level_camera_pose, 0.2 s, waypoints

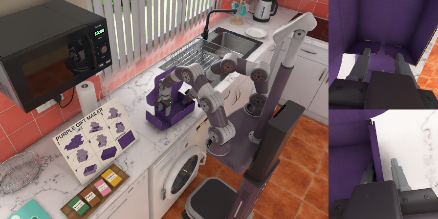R 178 1197 1354, -27 85 45, 70 -15 70, 33. L 24 1140 1187, -2 100 2, 71 3 -71, 53. Base. Camera 2137, 2 69 73, 100 -2 0
R544799589473585545570485570033 L506785547498600502571503429053 B500500500

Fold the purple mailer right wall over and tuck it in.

R544800589473585545570484570033 L506787547499600501571502430055
